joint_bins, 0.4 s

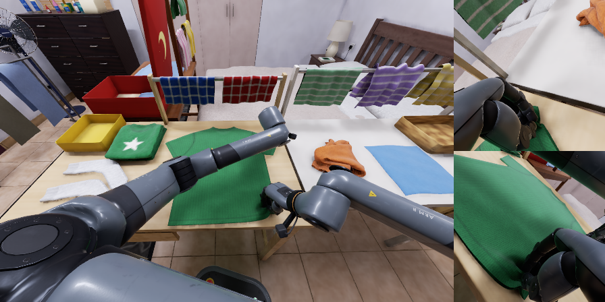R joints 35 68 -49 136 -132 61 -141, 374 -61 796, -1 0 -100, 80 60 -1, 0, tips 18 45 118, 25 60 123, 6 61 122, -14 63 121. L joints 54 11 -48 70 25 -68 40, 688 -56 797, 0 0 -100, -96 29 0, 0, tips 18 -46 118, 25 -60 123, 6 -60 122, -14 -62 121. Torso joints 550. Base. Head 15 47. Camera 127 21 1305, 66 18 -73, 26 -97 0

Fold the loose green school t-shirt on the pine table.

129 126 128 127 128 129 128 0 128 126 129 128 129 129 128 126 128 128 125 128 128 128 128 128 128 128 128 2 127 133 130 128 125 130 128 129 129 128 131 128 128 128 128 128 128 128
